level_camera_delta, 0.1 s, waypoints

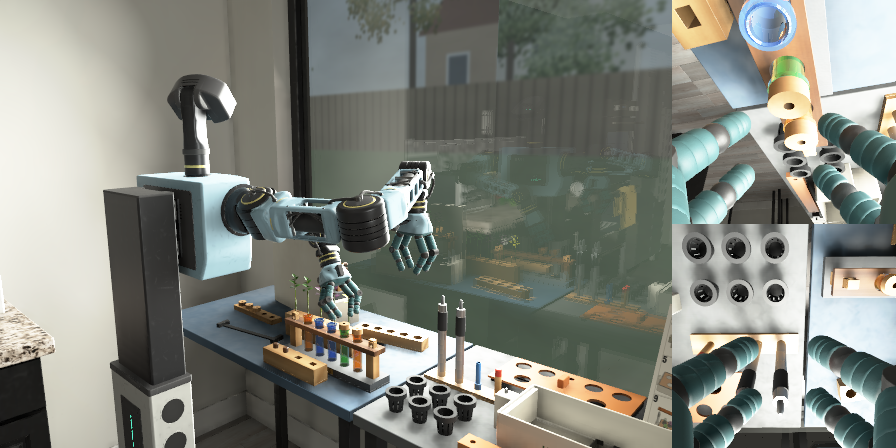R 183 333 1261, 0 100 0, -71 -1 71, 28, tips 18 -23 131, 19 22 131, -19 22 131, -19 -22 131. L 14 493 1384, 25 87 -43, 87 0 50, 38, tips 18 27 131, 19 -27 131, -19 -27 131, -19 27 131. Base. Camera 673, 0 18 98, 100 2 0

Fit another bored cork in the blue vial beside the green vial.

R499499501500500500501t500499500i500500500m500500500r500499500 L420490570499500501501t500500500i500500500m500500500r500500500 B501501500
